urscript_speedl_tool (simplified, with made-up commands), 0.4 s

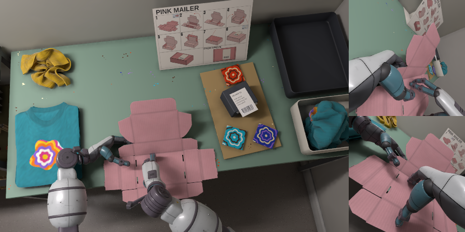R -96 1298 138, 1 100 -3, -13 3 99, 119, tips 21 -14 152, 30 130 154, 5 130 154. L -190 1276 229, 93 13 -34, -25 -44 -86, 73, tips 21 -13 153, 28 -108 154, 6 -104 155. Base. Camera 2106, 0 95 30, 100 0 0

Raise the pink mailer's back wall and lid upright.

right: speedl(in_tool([0.000, 0.002, 0.001, 0.11, 0.01, 0.00]), a=5)
right: rq_move(0)
right: set_thumb([0.000, 0.000, 0.000])
right: set_index([0.000, 0.000, 0.000])
right: set_middle([0.000, 0.000, 0.000])
left: speedl(in_tool([0.050, 0.041, 0.009, 0.09, -0.45, 0.32]), a=5)
left: rq_move(109)
left: set_thumb([0.000, 0.000, 0.000])
left: set_index([0.001, 0.007, 0.000])
left: set_middle([0.000, 0.000, 0.000])
set_base([0.000, 0.000, 0.000])
